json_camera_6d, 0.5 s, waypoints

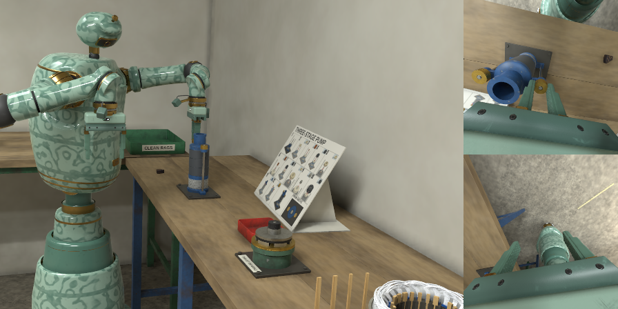R -368 0 1594, -5 98 20, -94 2 -34, 86. L -136 -62 2054, -6 98 20, -30 -20 93, 24. Base. Camera 1412, 5 -98 -20
{"right": {"position": [-0.368, 0.000, 1.594], "rotation": [0.337, 0.204, -0.919, -0.940, 0.018, -0.340], "gripper": 0.086}, "left": {"position": [-0.136, -0.062, 2.054], "rotation": [-0.952, 0.008, -0.307, -0.302, -0.204, 0.931], "gripper": 0.024}, "base": [0.000, 0.000, 0.000]}

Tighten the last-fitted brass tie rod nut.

{"right": {"position": [-0.369, 0.000, 1.594], "rotation": [0.337, 0.203, -0.919, -0.940, 0.018, -0.340], "gripper": 0.086}, "left": {"position": [-0.136, -0.063, 2.054], "rotation": [-0.693, -0.179, 0.698, 0.719, -0.101, 0.688], "gripper": 0.000}, "base": [0.000, 0.000, 0.000]}
